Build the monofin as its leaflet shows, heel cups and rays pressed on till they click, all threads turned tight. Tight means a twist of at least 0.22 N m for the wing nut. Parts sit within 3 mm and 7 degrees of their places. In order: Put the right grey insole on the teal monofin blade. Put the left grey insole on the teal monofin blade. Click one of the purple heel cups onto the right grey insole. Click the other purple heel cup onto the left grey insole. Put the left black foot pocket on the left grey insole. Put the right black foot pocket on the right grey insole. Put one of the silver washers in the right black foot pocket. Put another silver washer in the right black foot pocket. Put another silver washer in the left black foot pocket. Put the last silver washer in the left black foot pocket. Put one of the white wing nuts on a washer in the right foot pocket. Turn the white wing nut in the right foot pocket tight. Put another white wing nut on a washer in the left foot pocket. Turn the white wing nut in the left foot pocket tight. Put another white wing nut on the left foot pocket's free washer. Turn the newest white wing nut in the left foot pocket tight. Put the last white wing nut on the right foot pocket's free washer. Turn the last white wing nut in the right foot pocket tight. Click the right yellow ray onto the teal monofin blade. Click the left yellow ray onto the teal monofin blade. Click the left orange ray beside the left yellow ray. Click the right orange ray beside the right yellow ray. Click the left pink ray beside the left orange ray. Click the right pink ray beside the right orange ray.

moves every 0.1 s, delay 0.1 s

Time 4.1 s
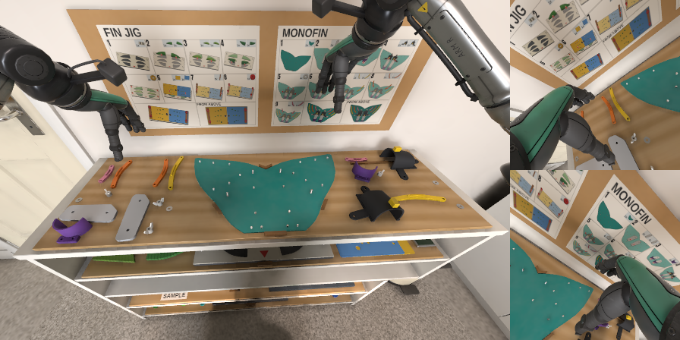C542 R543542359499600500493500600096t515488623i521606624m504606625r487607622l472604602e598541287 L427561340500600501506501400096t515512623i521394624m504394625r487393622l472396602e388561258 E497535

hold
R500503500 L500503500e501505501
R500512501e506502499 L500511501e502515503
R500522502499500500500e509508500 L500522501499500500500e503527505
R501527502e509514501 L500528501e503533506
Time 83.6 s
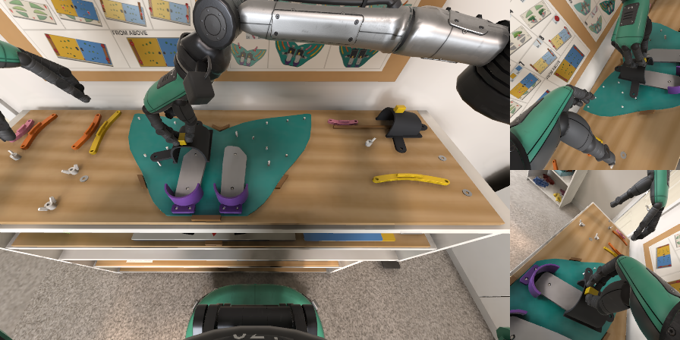C555 R461567315496600505400496499009t515534625i524557626m505558625r490543555l478542550e569521294 L413550312500600501447501415096t515512623i521394624m504394625r487393622l472396602e379560236 E500543

R500499500500501500500
R499500499497503501500
R498502499495504501500
R499505499495503501500
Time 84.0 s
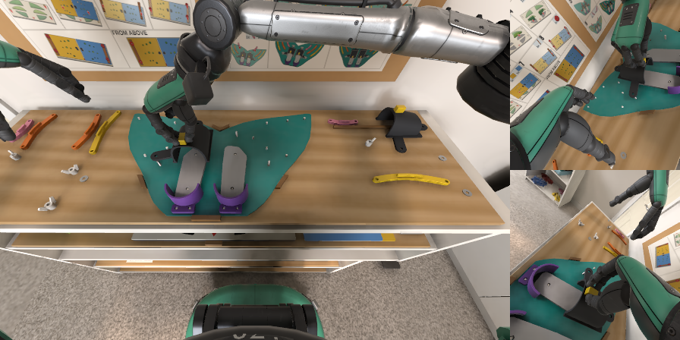C555 R461567315495600503400495502009t515534625i524557626m505558625r490543555l478542550e569522295 L413550312500600501447501415096t515512623i521394624m504394625r487393622l472396602e379560236 E500543

R500505500
R500505500
R500505500
R500506499
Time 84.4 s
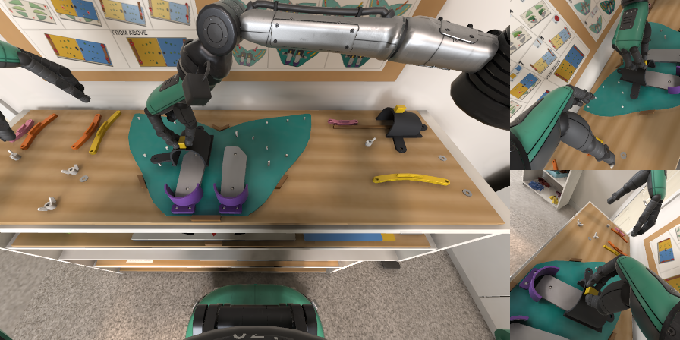C555 R461569315495600500400495503009t515534625i524557626m505558625r490543555l478542550e569523295 L413550312500600501447501415096t515512623i521394624m504394625r487393622l472396602e379560236 E500543

R500506499
R500506500
R500506500
R500506500
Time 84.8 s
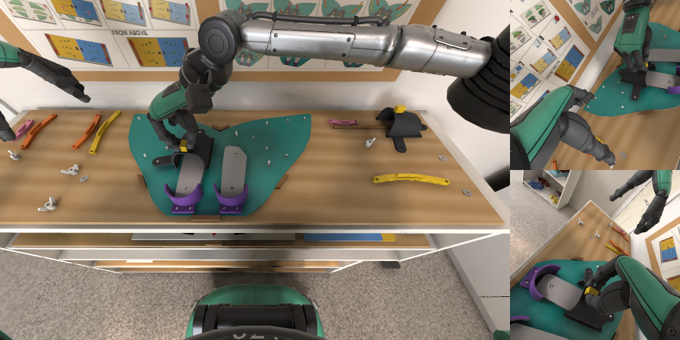C555 R461572315495600500400495503009t515534625i524557626m505558625r490543555l478542550e569524295 L413550312500600501447501415096t515512623i521394624m504394625r487393622l472396602e379560236 E500543

R500505499
R500505499
R500505499
R500504500
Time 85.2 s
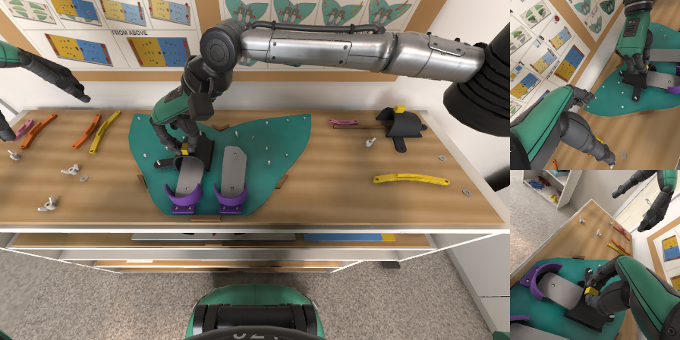C555 R461575314495600500400495503009t515534625i524557626m505558625r490543555l478542550e569525295 L413550312500600501447501415096t515512623i521394624m504394625r487393622l472396602e379560236 E500543

hold
hold
R500500500
hold
hold
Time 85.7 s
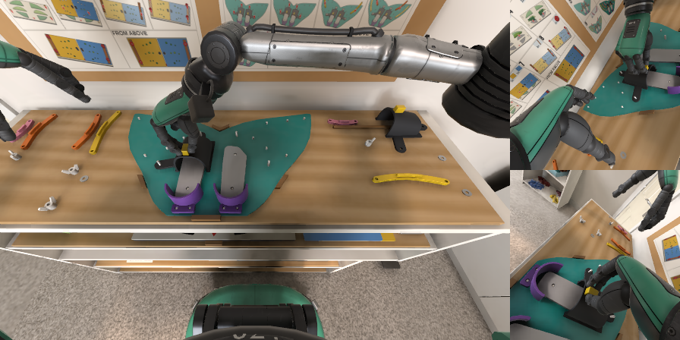C555 R461575314495600500400495503009t515534625i524557626m505558625r490543555l478542550e569525295 L413550312500600501447501415096t515512623i521394624m504394625r487393622l472396602e379560236 E500543

hold
Rt503521492m500492496
hold
Rt501511497i499494498m500496498
Rt501500500i500499500m499500500
Rt500499500i500501500m500501500
Rt500498500i500502500m500502500
Rt500498500i500502500m500502500
Rt500498500i500503500m500503500
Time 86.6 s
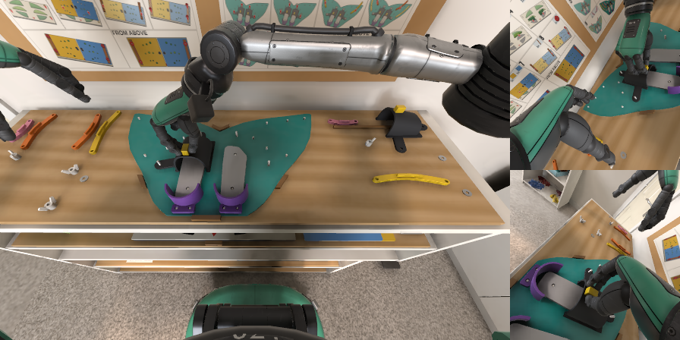C555 R461575314495600500400495503013t515531625i524559626m506560625r490543555l478542550e569525295 L413550312500600501447501415096t515512623i521394624m504394625r487393622l472396602e379560236 E500543

Rt500494499i499508499m500507500r500499504l500498503
Rt500496499m501505500l500499503
Rr500498507l501498506
Ri500501500r500499504l501499503
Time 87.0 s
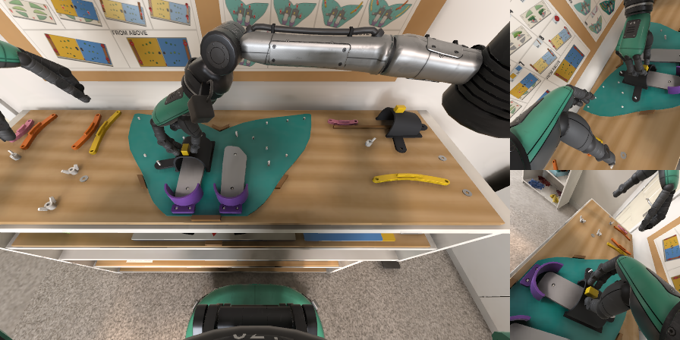C555 R461575314495600500400495503024t515527624i524566625m506566625r490542559l478541553e569526295 L413550312500600501447501415096t515512623i521394624m504394625r487393622l472396602e379560236 E500543

R500495500r500500502l501498503
R501486500t500501500r500500502l501499503
R507480502500502500500
R519480505500505500500r500500502l500500502
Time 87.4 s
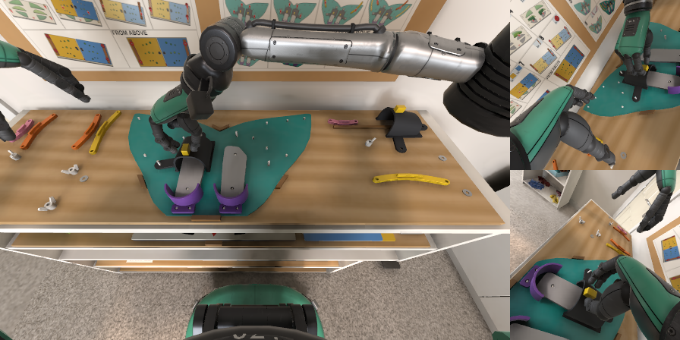C555 R461571315495600500400495504024t515527624i524566625m506566625r490541563l479539557e570524295 L413550312500600501447501415096t515512623i521394624m504394625r487393622l472396602e379560236 E500543

R534484509500510500500t500496500i500504500m500504500r500500502l500500501
R547490513500515500500l500500501e542489485
R554496514500518499500e545490481
R556498515500518499500r500499501e544493478
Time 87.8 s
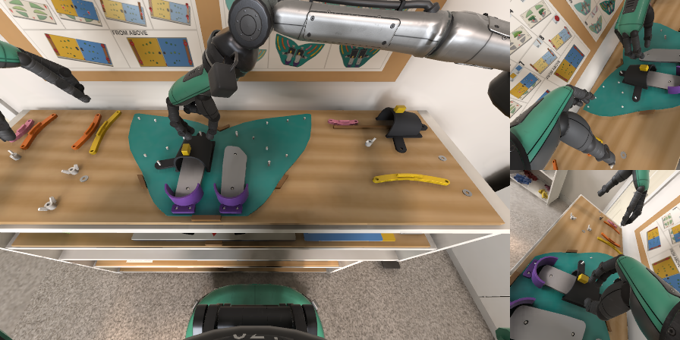C555 R476566319495600501402495520030t515524624i524569625m506569625r490541565l479539559e585520289 L413550312500600501447501415096t515512623i521394624m504394625r487393622l472396602e379560236 E500543

R556500515499518499500e542497476
R555500515499518500500e539498474
R555501515500519500500
R556500515500519499500
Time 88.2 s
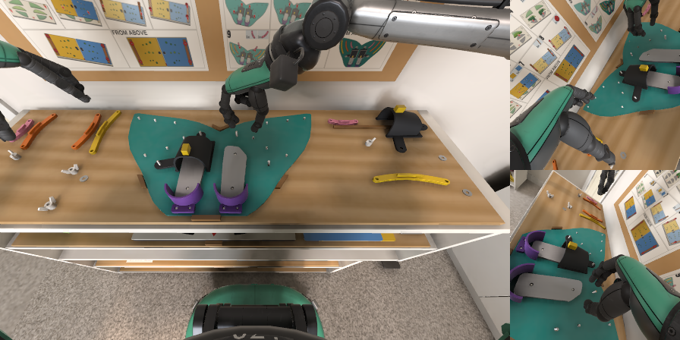C555 R498566325495600502410495544032t515523624i524570625m506570625r490540566l479539559e602519278 L413550312500600501447501415096t515512623i521394624m504394625r487393622l472396602e379560236 E500543

R556501515500518499500
R556500515500518499500
R556500515500518499500e523503472
R556500515499518499500e521502472
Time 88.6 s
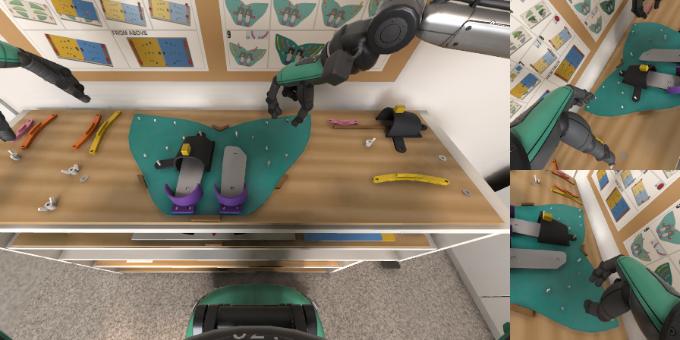C555 R521566332496600503425495566032t515523624i524570625m506570625r490540566l479539559e614521267 L413550312500600501447501415096t515512623i521394624m504394625r487393622l472396602e379560236 E500543

R555500515499518500500e517501474
R555501515500519500500
R555499516500519499500
R556501515500518499500
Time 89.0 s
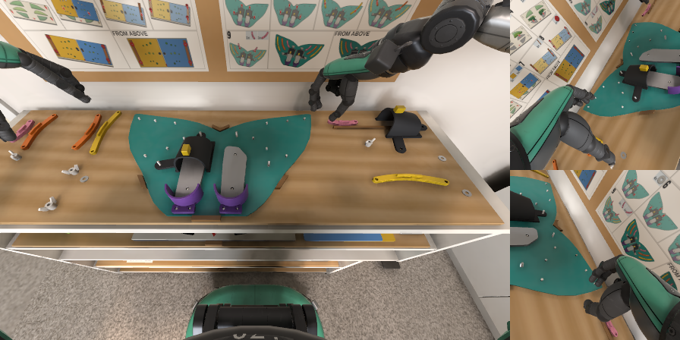C554 R544567339496600504445495583032t515523624i524570625m506570625r490540566l479539559e620523256 L413550312500600501447501415096t515512623i521394624m504394625r487393622l472396602e379560236 E500543

R556500515500518499500
R556500515500519499500
R555500515500519499500
R555501515500518499500
